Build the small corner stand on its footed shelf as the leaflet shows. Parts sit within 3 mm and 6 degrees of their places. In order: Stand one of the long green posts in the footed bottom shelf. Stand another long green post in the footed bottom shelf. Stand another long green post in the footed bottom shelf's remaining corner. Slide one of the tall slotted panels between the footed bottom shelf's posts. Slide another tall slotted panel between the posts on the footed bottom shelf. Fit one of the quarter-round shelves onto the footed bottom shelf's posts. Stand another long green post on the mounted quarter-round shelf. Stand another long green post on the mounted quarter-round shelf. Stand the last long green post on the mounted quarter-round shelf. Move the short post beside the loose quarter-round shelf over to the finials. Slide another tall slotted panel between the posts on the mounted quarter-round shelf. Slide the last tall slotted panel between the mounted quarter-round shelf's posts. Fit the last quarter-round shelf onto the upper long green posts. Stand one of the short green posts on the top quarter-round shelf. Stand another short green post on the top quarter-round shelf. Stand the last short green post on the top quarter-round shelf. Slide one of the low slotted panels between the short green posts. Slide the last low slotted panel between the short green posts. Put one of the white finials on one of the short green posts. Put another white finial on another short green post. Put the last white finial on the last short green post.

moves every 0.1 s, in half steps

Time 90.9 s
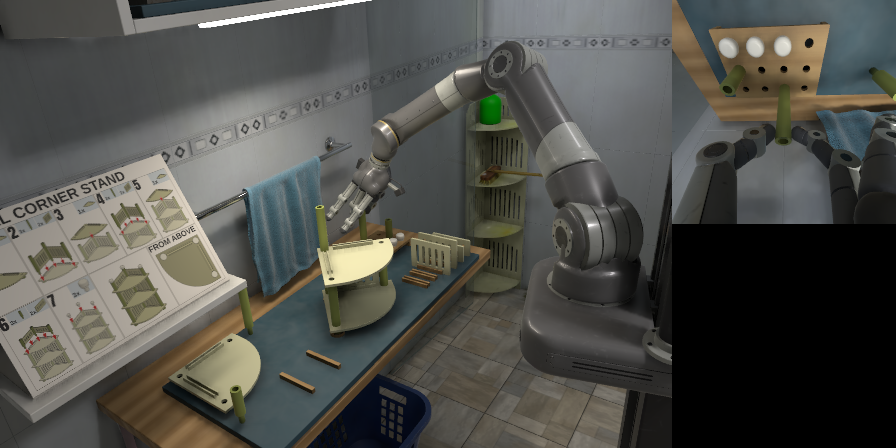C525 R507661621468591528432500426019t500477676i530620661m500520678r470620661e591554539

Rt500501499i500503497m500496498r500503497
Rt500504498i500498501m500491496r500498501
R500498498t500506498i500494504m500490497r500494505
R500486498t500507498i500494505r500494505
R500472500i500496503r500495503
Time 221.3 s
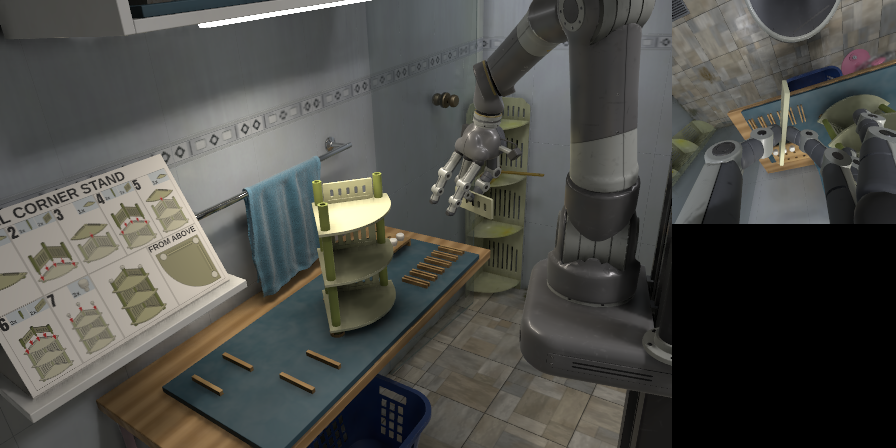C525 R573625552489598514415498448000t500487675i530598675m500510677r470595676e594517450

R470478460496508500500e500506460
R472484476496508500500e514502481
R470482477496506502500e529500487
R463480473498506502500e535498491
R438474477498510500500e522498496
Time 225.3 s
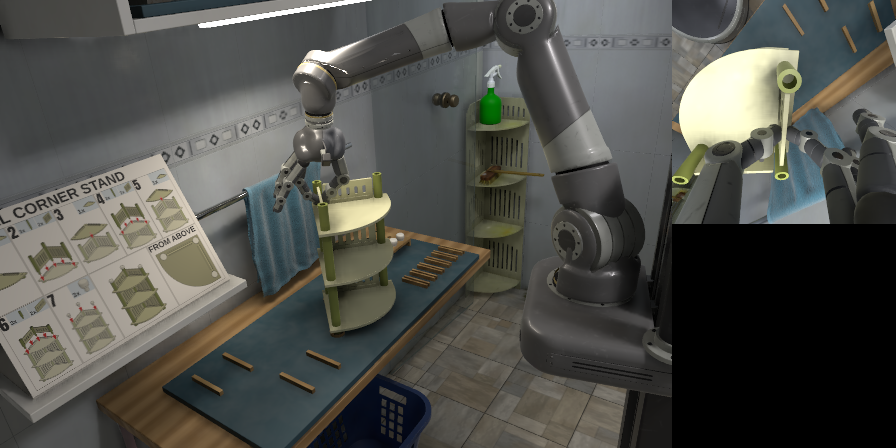C525 R482613539490598516401492487000t500487675i530598675m500510677r470595676e583527503

hold
Rt500513495i500499500m500479490
Rt500504498m500493497
Rt500499500i500501500m500501500
R500502500t500498500i500501500m500502500
Rt500497500m500503500
Rt500496500m500503500
Rt500496500
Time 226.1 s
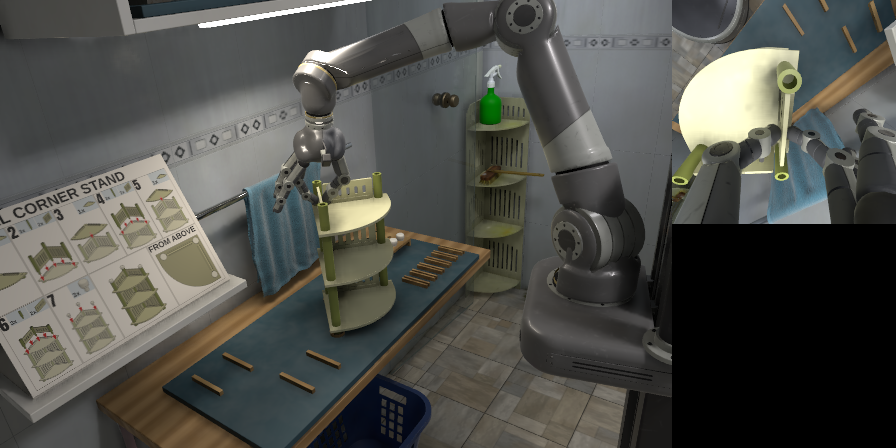C525 R482613539490598516401492487007t500484675i530598675m500513678r470595676e583527503

Rt500498500i500509495m500504500r500510495
Rt500499501i500515491r500516491
Rt500499501i500519487m500503500r500517490
Ri500517488r500515490
Rt500499500i500512491r500511492
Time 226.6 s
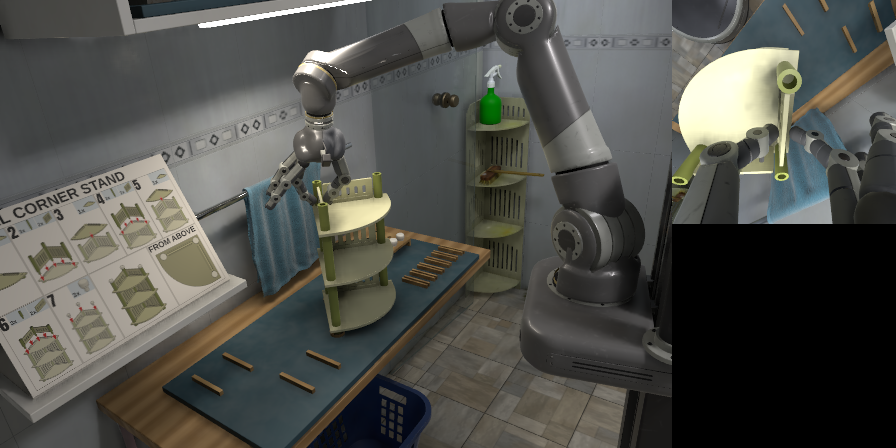C525 R482613539490598516401492487014t500481676i530617664m500518678r470613666e583527503

Ri500507494r500509494
Ri500503497r500506495
Ri500502498r500505496
R502496500t500495500i500503497m500504500
R502476500t500489500m500511500
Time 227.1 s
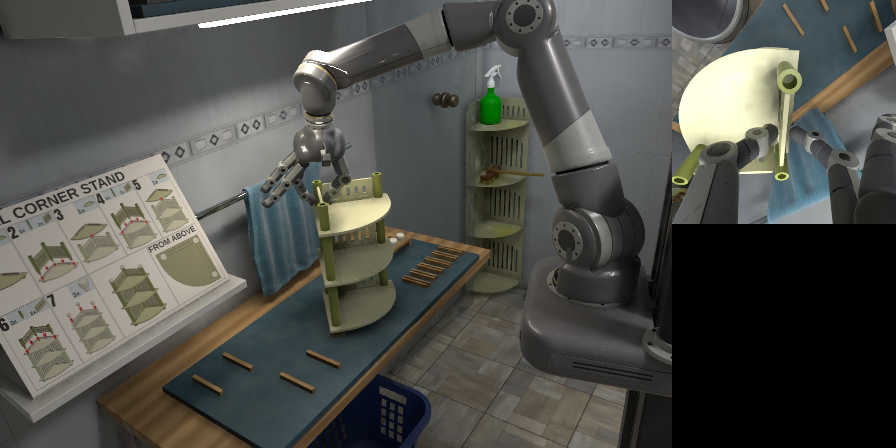C525 R482613539490598516401492487016t500480676i530621661m500518678r470624658e583527503

R502454504t500489500i500505496
R514450527i500503497
R531458553i500505496e517500509
R543474576500502498500i500502498
R548488586502504498500
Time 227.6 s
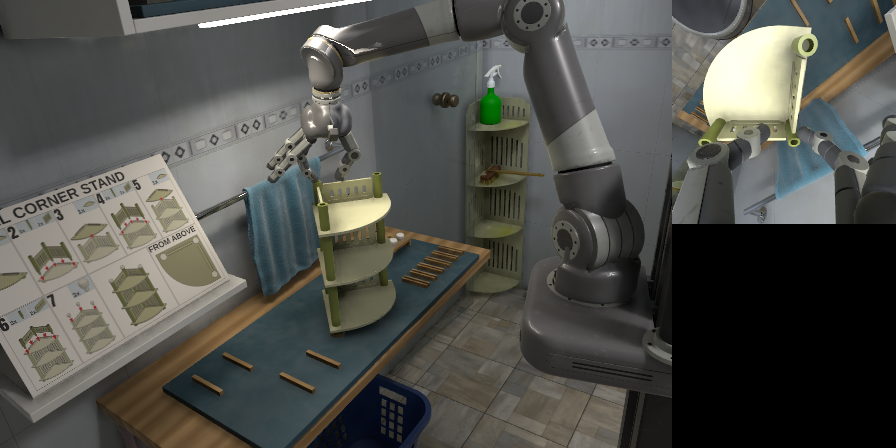C525 R488602549490598516401492488036t500469676i530624657m500529678r470625657e587526503

R546498586502504498500
R548506588504504498500
R548516588504506498500
R548526586504506498500e513514533
R546538582504506498500
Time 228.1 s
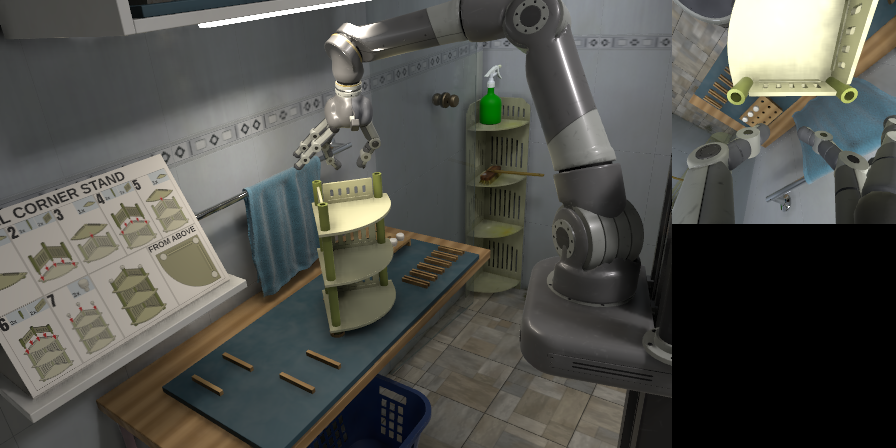C525 R502605573493598519400494492037t500469676i530625657m500529678r470625657e591528509

R543544580
R541552575504504498500
R541558573504506498500
R538564569504506498500
R534570563504504498500
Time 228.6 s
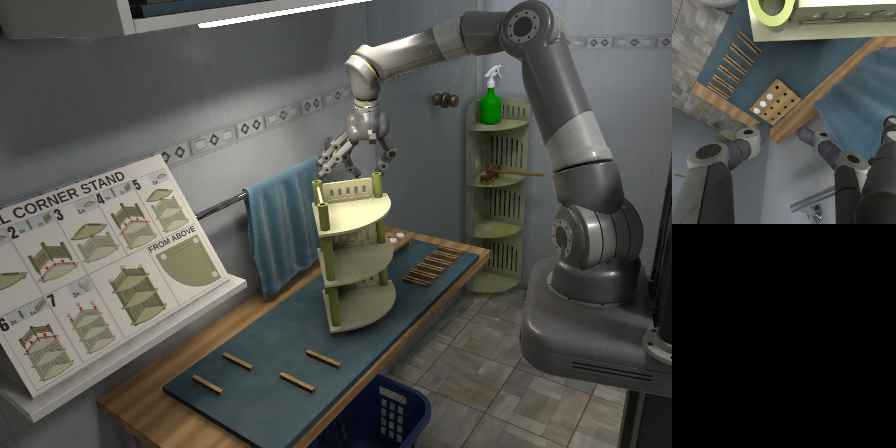C525 R513620594496598521400497497037t500469676i530625657m500529678r470625657e592534519

R531576555504504500500e508530541
R529582550504504500500e508532541
R524588542504504498500e499534538
R517592533504504498500
R510596523504506500500
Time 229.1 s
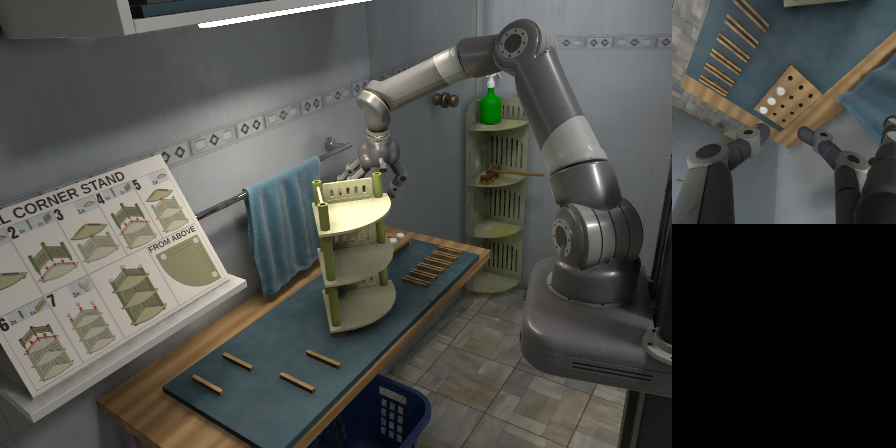C525 R520641606499597523400499500037t500469676i530625657m500529678r470625657e592544530

R509598515504506500500
R505600508504504498500
R500598502e485538529
R498586498502502500500e488536527
R500566498
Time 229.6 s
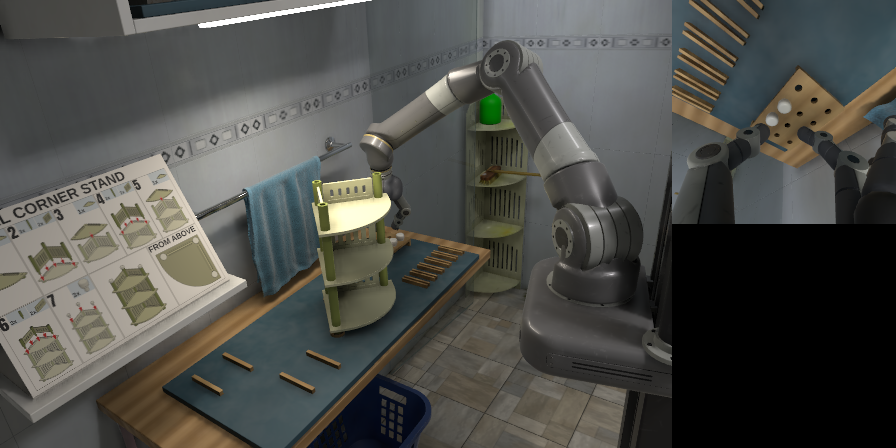C525 R522668609501597525400500504037t500469676i530625657m500529678r470625657e588554539

R498536496
hold
hold
hold
R500516500
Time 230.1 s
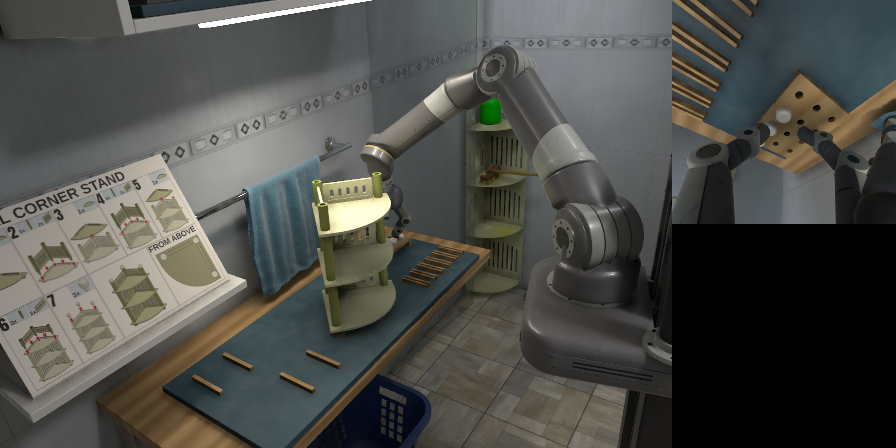C525 R522674609501597526400500505037t500469676i530625657m500529678r470625657e587556540

R500530500t500504500m500496500
R500534500t500502499i500499501m500496499r500499501
R500526500t500505499i500495505m500492498r500495505
R500522498t500501500i500500499m500499500r500501500
R500522498t500503500i500499501m500496500r500499501
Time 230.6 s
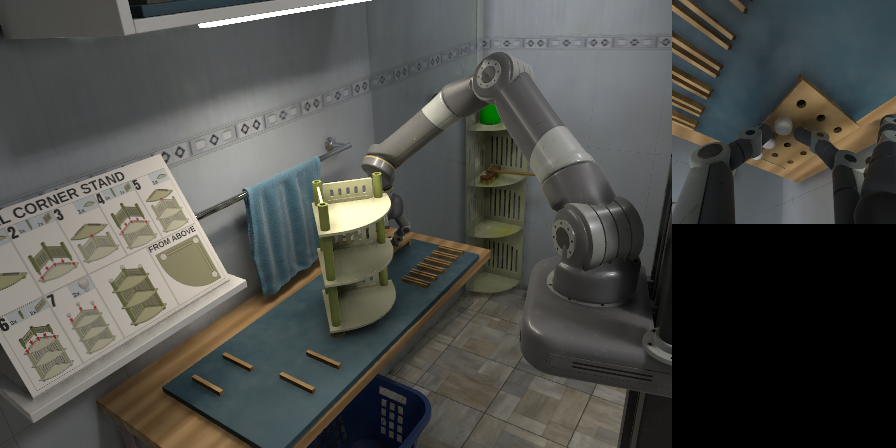C525 R522682609501597526400500505027t500472675i530622660m500523677r470623659e585559542

R500514500t500501501i500503497m500502501r500502498
Rt500501500i500501499m500498500
R500500500t500500501i500501499m500502501r500503497
Rt500504500m500497500r500503497
Rm500496500
Rt500505500
R500500500t500505500m500500501
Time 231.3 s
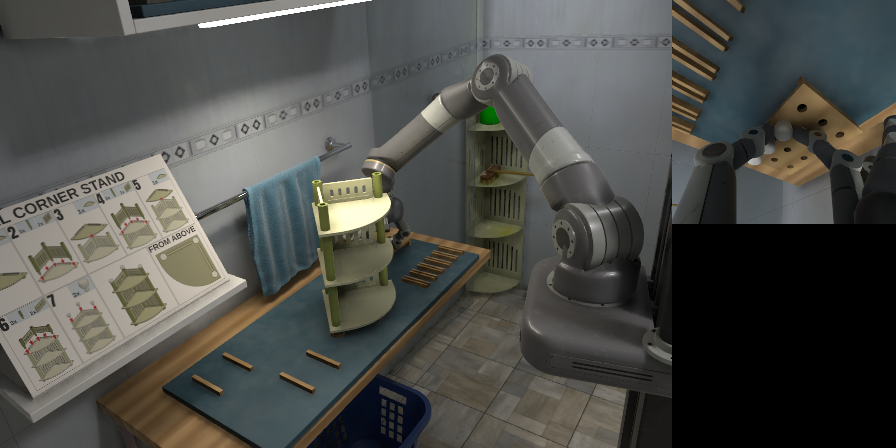C525 R522684609501597526400500505022t500475676i530625657m500521678r470621660e585560542

Rt500502499i500499501m500497499r500503497
Rt500505498i500494505m500492497r500500499
Rt500507497i500493506m500488495r500495504
Ri500492506m500489496r500493506
R498492500t500508498i500492506r500494505
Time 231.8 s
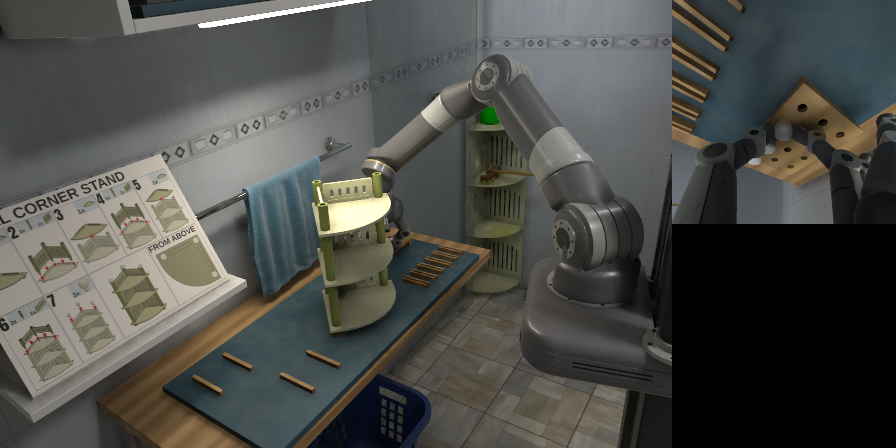C525 R522684609501597526400500505020t500476676i530618662m500520677r470614666e585560542

R500480500i500492506r500495503
R500468500i500492505r500496503
R500464500i500492505r500498501
R500474500i500492505r500501499
R500488500i500492505
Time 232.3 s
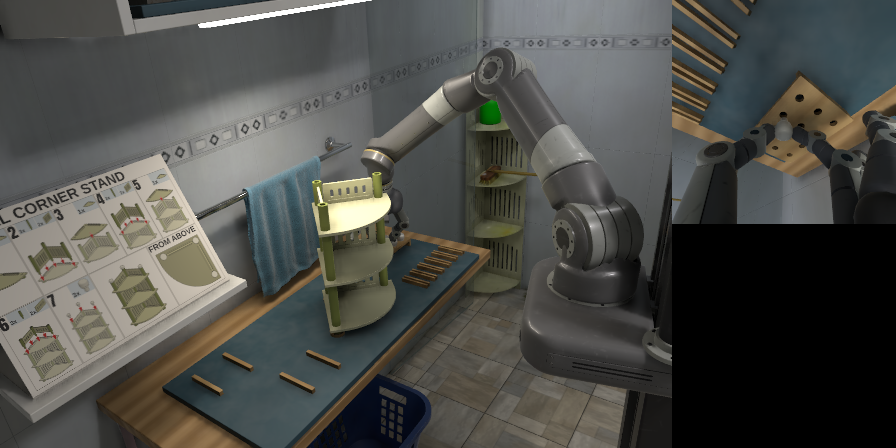C525 R522677609501597526400500505020t500477676i530606670m500520677r470608670e586556540

Ri500492505r500497502
R500500500i500492504r500495503
hold
R500482500500498500500
R500452500500496500500t500506498i500497501m500491498r500498501e515480489
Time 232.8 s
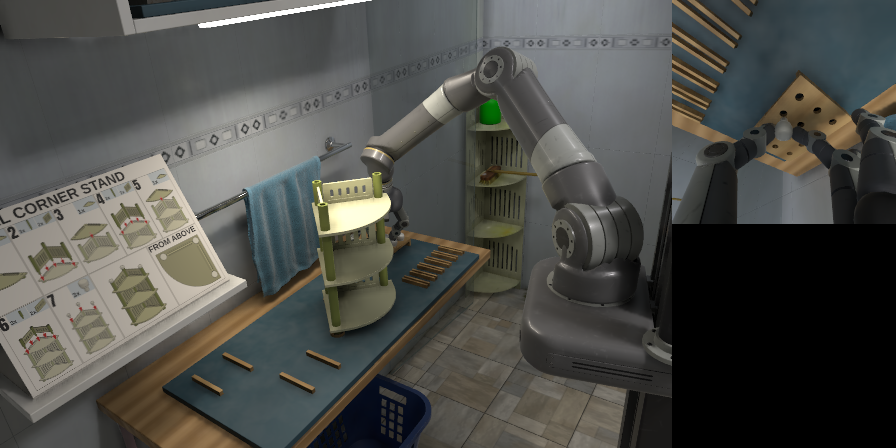C525 R522675609501597526400500504020t500477676i530596676m500520677r470603673e587556539

R502422498500492500500r500498501e524468482
R502404500500486500500e526462474
R500398500500482500500t500505498m500491497r500498501e526460472
R500394500500480498500e526464472
R502394502500480498500r500498501
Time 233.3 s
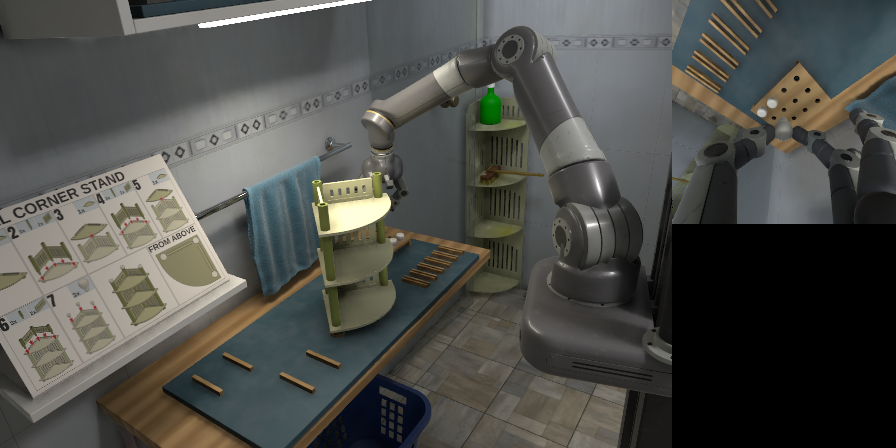C525 R522650609498596526400500490020t500477676i530594676m500520678r470601674e594545532

R500394500498480500500m500492497
R500394496498478500500
R499394488500478498500
R498400474500478498500
R496404460500478500500e519468460
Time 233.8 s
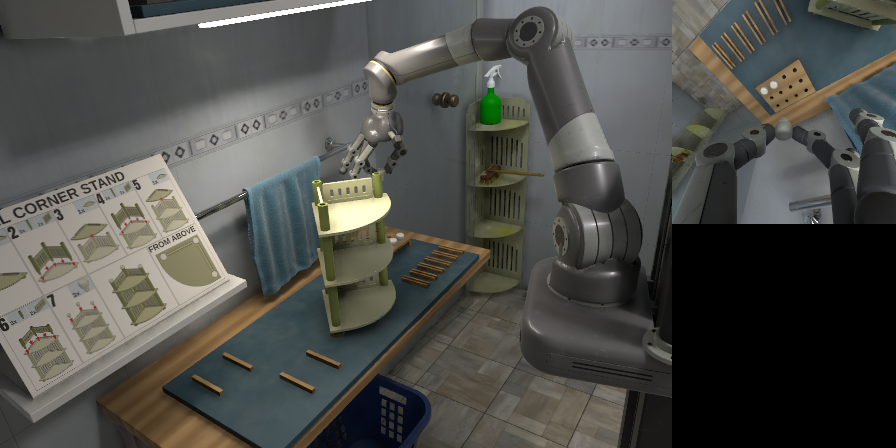C525 R522624607493596526404501472020t500477676i530594676m500520678r470600675e598536523

R495414444500480500500e520464454
R496426430500480498500
R491440417498478498500
R492452406498478498500
R493464402498480500500
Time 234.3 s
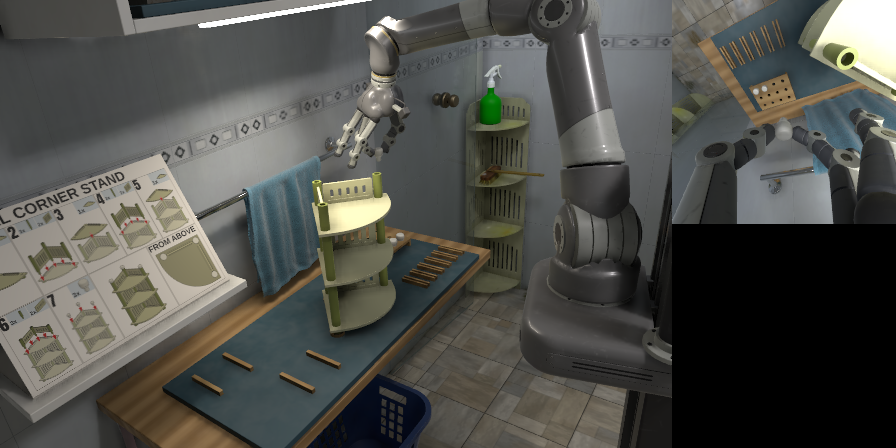C525 R520602586488596524413501451020t500477676i530594676m500520678r470600675e603525506

R491470398500480500500
R489478403500484498500e505472421
R492488410498488498500
R494498436
R497504468498498500500
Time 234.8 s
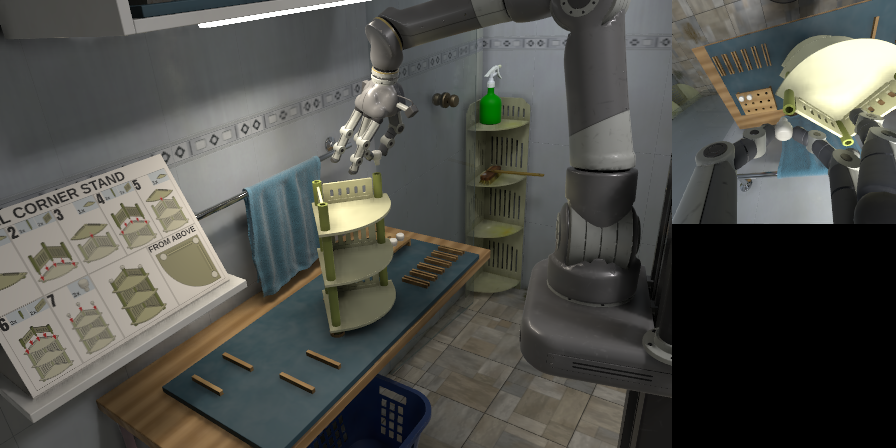C525 R517597563485596522420502440020t500477676i530594676m500520678r470600675e603518485

R499506490
hold
hold
hold
hold
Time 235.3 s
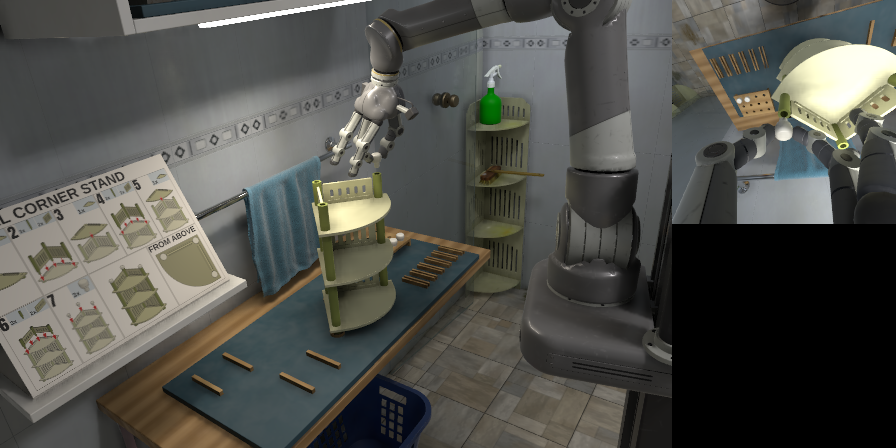C525 R517598561485596522421501439020t500477676i530594676m500520678r470600675e603518484

hold
hold
R500504500
R500510500
R500514500
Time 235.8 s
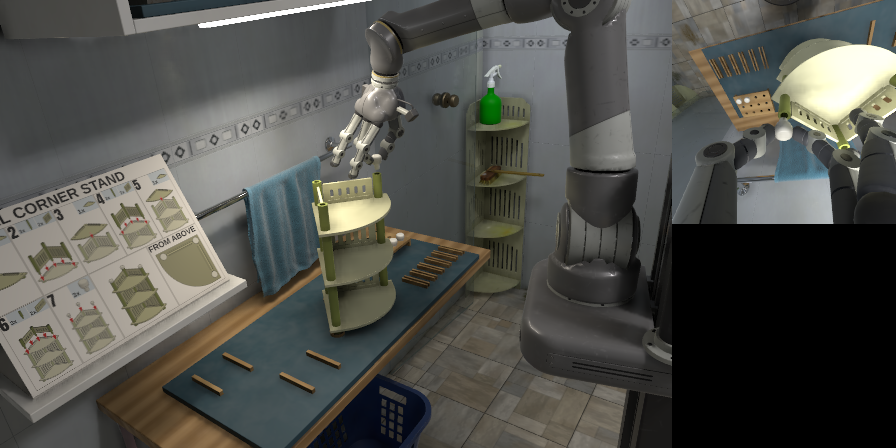C525 R517599561485597522420501439020t500477676i530594676m500520678r470600675e603518484

R500518500
R500520500
R500520500
R500514500
R500508500
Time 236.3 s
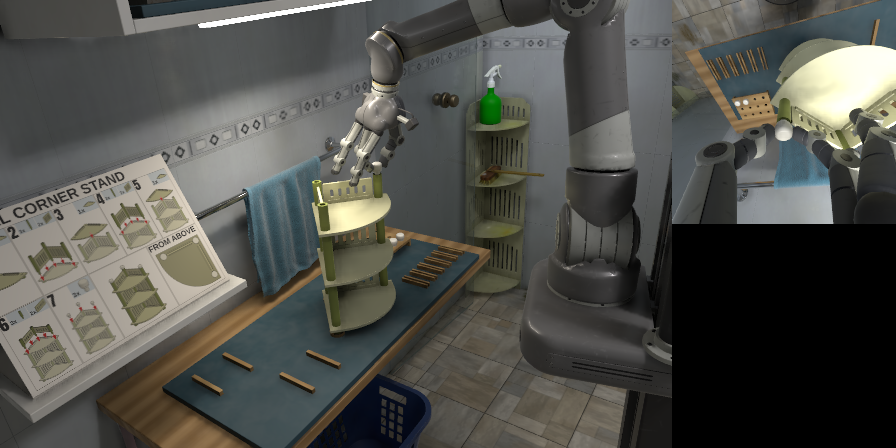C525 R517604561485597522420501439020t500477676i530594676m500520678r470600675e603518485

hold
R500502500
hold
hold
R500504500
R500510500t500504499m500494498r500499500
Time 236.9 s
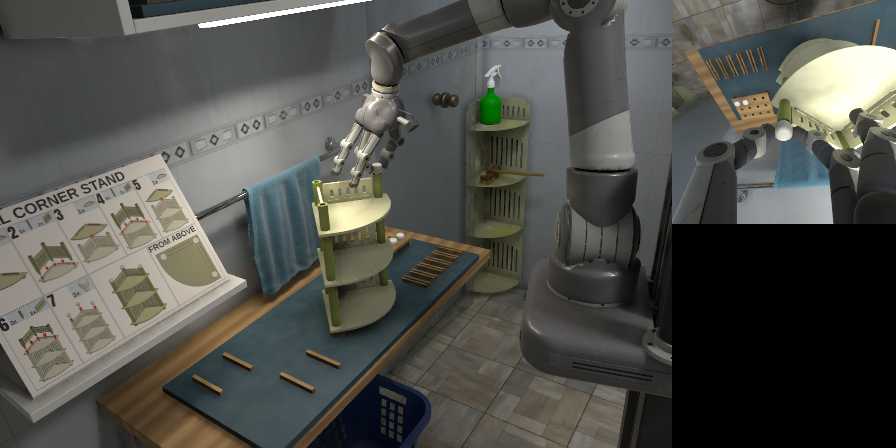C525 R517604561485597522420501439020t500477676i530594676m500520678r470600675e603518486

R500508500t500501499m500498499
R500504500t500499500m500501500r500501500
Rt500498500m500502500r500501500
Rt500497500m500503500
Rt500495500m500504500
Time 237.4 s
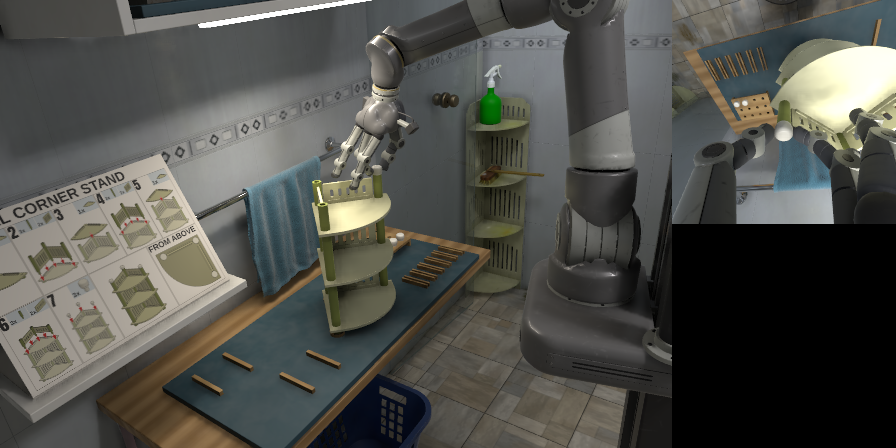C525 R517606561485597522421501439024t500475676i530594676m500522678r470600675e603518486

Rt500493500i500514493m500507500r500512493
Rt500495500i500520489r500514491
Ri500522486r500512492
R500494500i500516489r500513490
R500472500i500512491r500514489
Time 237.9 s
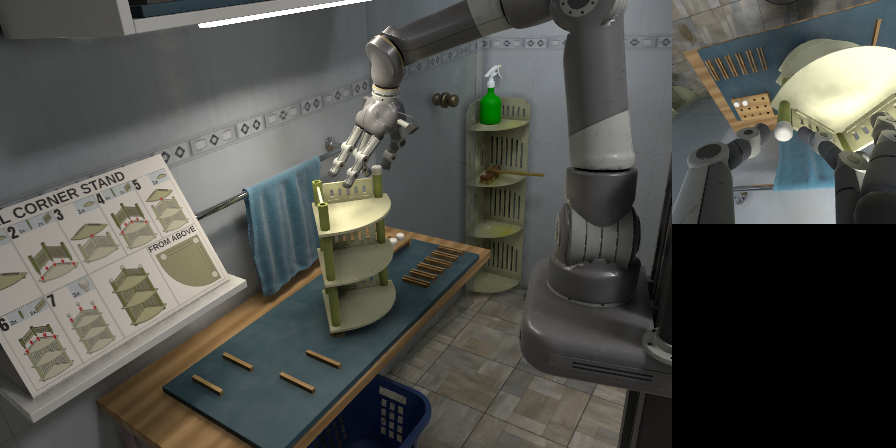C525 R517605561485597522420501439037t500469676i530617663m500529678r470612668e603518486

R499454508500498500500
R494464541500496500500i500504497r500505496
R489488577500490500500r500503497
R485512602500482502500
R485526604502476504500e510544608
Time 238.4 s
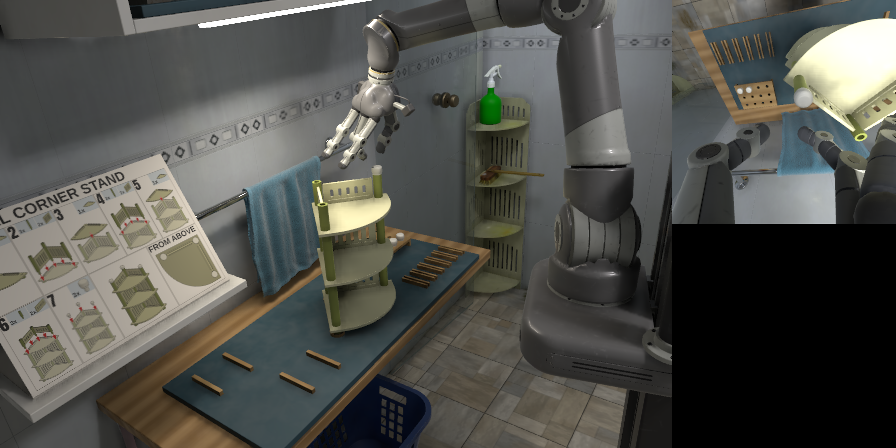C525 R515599575483596520426501433037t500469676i530624658m500529678r470622659e604523501

R489530601504472504500i500501499r500504497e509550600
R495534605507472505500e506552590
R505538604505470506500i500502498r500502498
R519540599505470506500
R536542593505472506500
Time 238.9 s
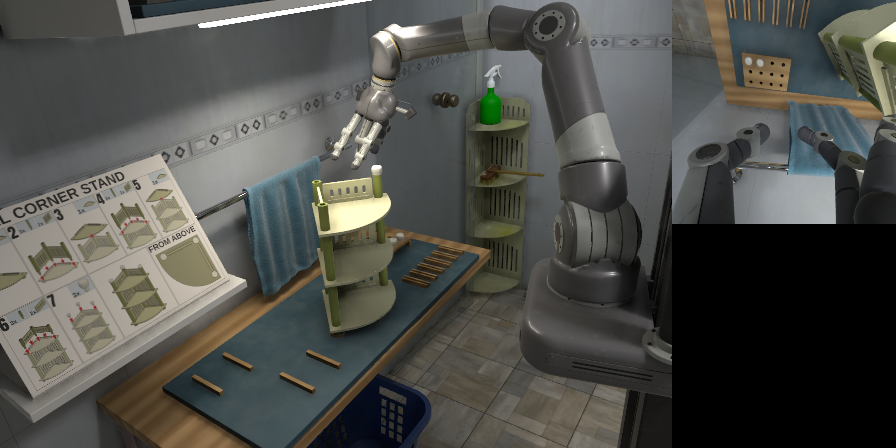C525 R515609603475595517447500415037t500469676i530623659m500529678r470625657e606538525

R552544586505472506500
R563550573505470508500
R566560560503470508500
R558574547503472506500e548558544
R543590536502472504500
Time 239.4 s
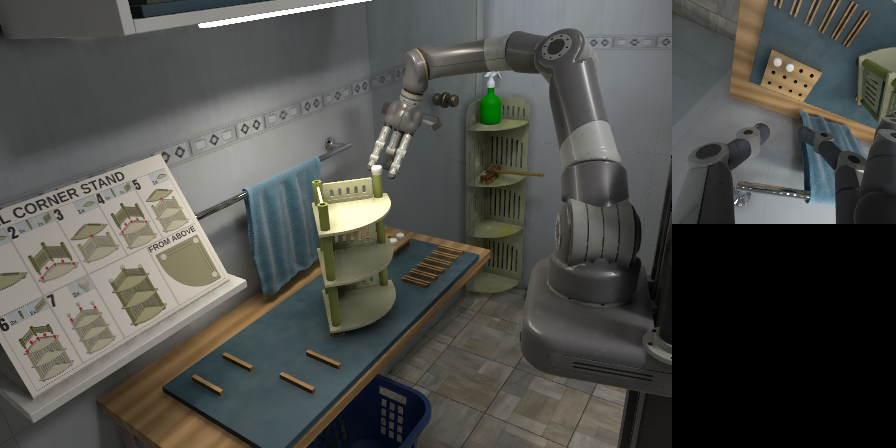C525 R531625621465593510473500404037t500469676i530623659m500529678r470624657e617552539

R528600524500472504500
R517604515501472506500
R509606509501470506500
R505608506501472506500
R502608502500474504500
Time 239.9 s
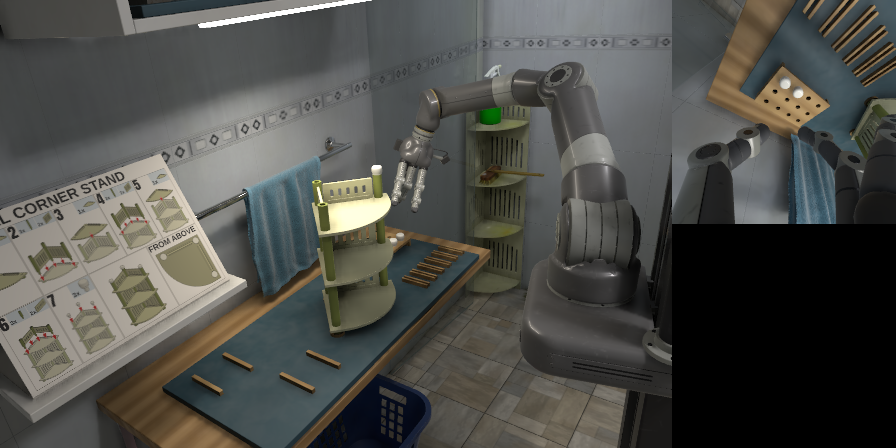C525 R535654626460591500501500400037t500469676i530623659m500529678r470624657e623571549

R502604500500478504500e507572530
R500590500500486502500e506562522
R500570500500494502500e503546516
R500536498e503520506
R500508500502500500500e500504502
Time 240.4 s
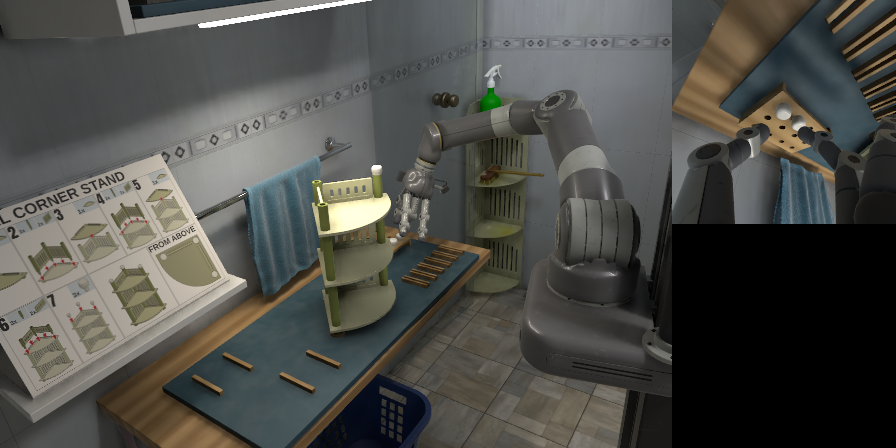C525 R535675625458590494513500401037t500469676i530623659m500529678r470624657e624585555

R500498500
hold
R500504500
R500516498
R500528498t500505500i500502498m500495500
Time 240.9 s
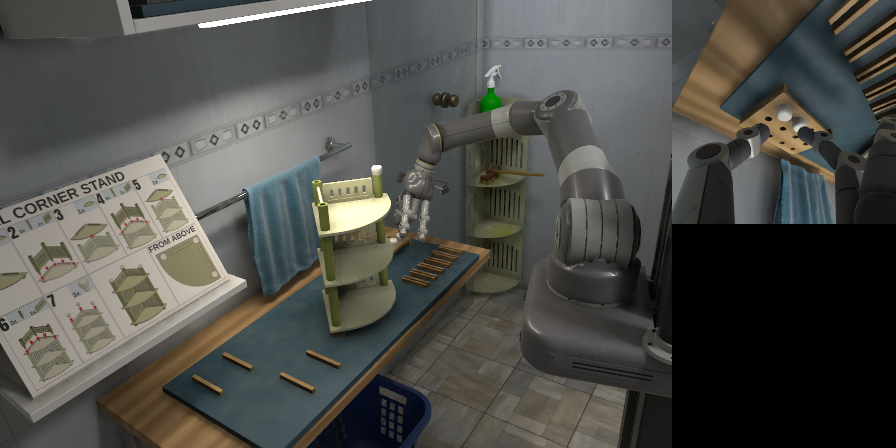C525 R535676625458591495513500401037t500469676i530623659m500529678r470624657e624586555

R500532500t500503499i500501499m500496499r500499501
R500528500t500506499i500498501m500492498r500494505
R498524500t500501500i500502498m500499500r500500499
R500520500t500503499i500502498m500496499r500499501
R500512500t500499500i500506495m500503501r500504497
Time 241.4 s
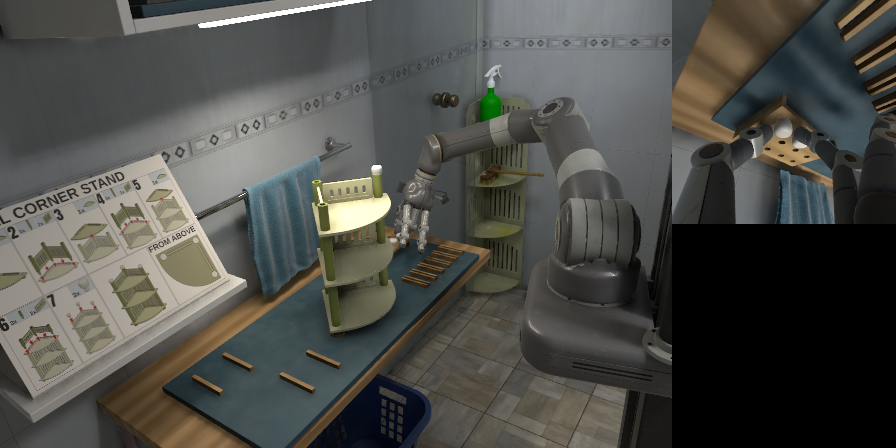C525 R535684625458591495513500401027t500473675i530619662m500524677r470622659e623590556

Rt500502500i500504496m500498500r500501500
Rt500504499i500501499m500494498r500495504
Ri500494505m500494498r500492507
Rt500506499i500493506m500492498r500492506
Rt500506499i500493505m500493499r500492506
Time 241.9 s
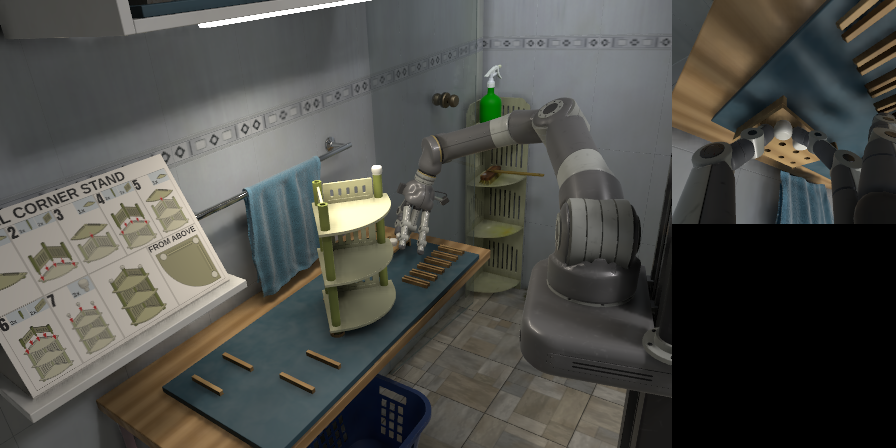C525 R535684626458591495513501401021t500475675i530616665m500520676r470618663e623590556

Rt500504499i500494504m500495499r500492506
R500498500t500504499i500495503m500494498r500492505
R500486500i500493504r500492505
R500472500t500505499i500493504r500493504
R500464498t500503500i500494504m500497500r500494504
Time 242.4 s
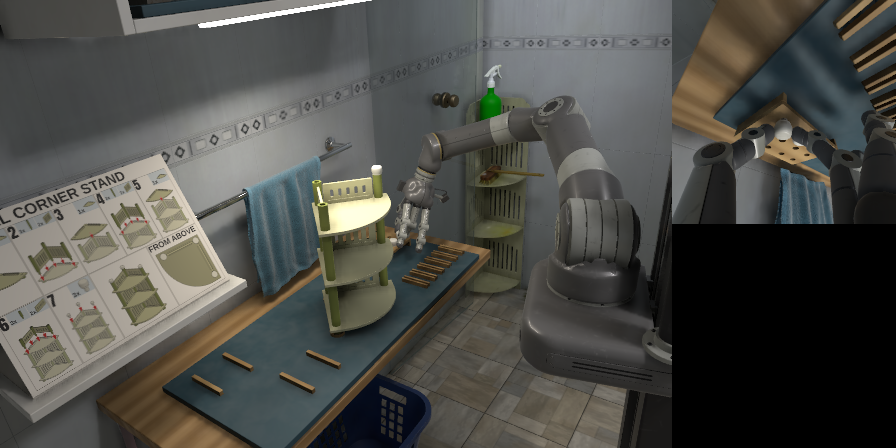C525 R535681626458591495513500401020t500476675i530605671m500519676r470606671e624588556

R500468498t500502500i500497501m500499500r500497502
R500480500i500500499m500498500r500500499
Ri500503498m500496499r500504497
Rr500503498
R498500500
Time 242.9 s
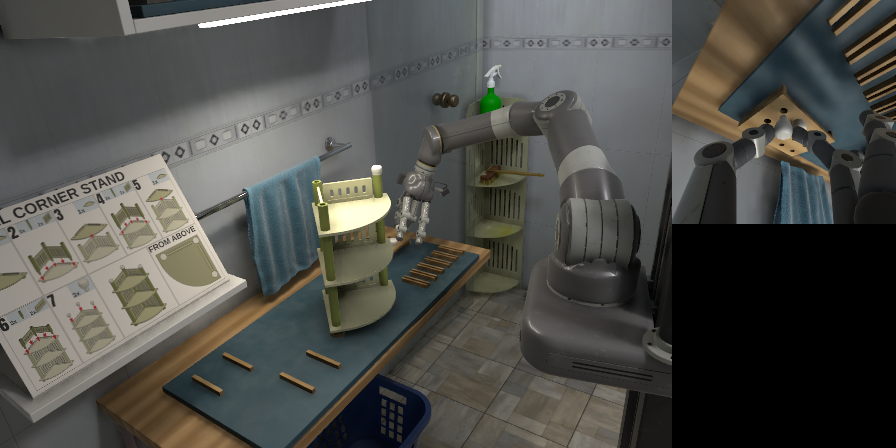C525 R535677625458591495513500401021t500476675i530606671m500520677r470606671e624586555

Ri500501499r500502499
hold
R491482495
R479456488i500502499m500497499r500502499
R464432479i500503499
R452420474i500503498r500502499e481460490
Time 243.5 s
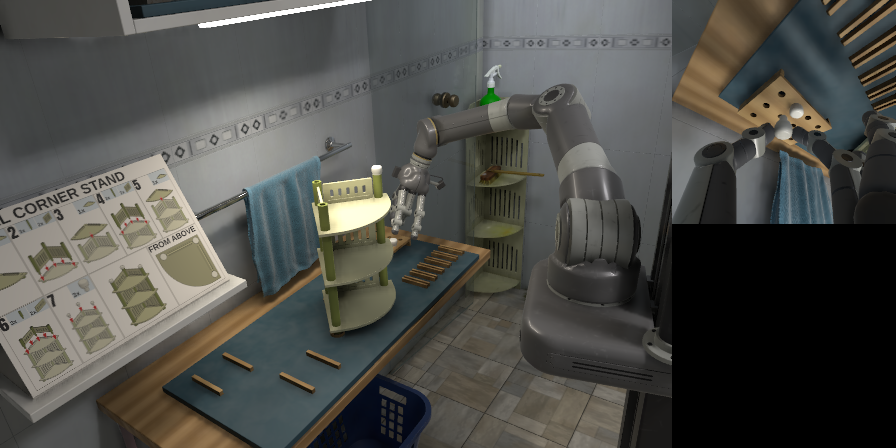C525 R531668623458591495513501401021t500476675i530608669m500520677r470608669e622580554

R445416471r500501499
R441418467
R439418465
R439418467498500500500
R441418467
